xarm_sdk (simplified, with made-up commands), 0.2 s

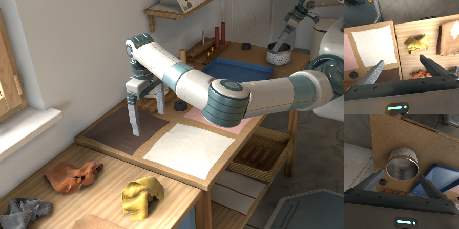R 463 -484 96, 46 7 -88, -14 99 0, 127. L 529 531 228, 0 0 -100, 0 100 0, 128. Base. Camera -192 1446 990, 48 -69 -54, -85 -53 -7
right.set_servo_cartesian([463.5, -483.6, 95.5, 179.7, 27.9, -172.3])
right.set_gripper_position(844)
left.set_servo_cartesian([528.6, 531.4, 228.4, -179.9, -0.1, -180.0])
left.set_gripper_position(850)
base.move(0.0, 0.0, 0.0)

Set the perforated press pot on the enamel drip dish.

right.set_servo_cartesian([463.3, -483.3, 88.2, 179.7, 27.9, -172.3])
left.set_servo_cartesian([528.5, 531.5, 228.5, -179.9, 0.0, -180.0])
base.move(0.0, 0.1, 0.0)
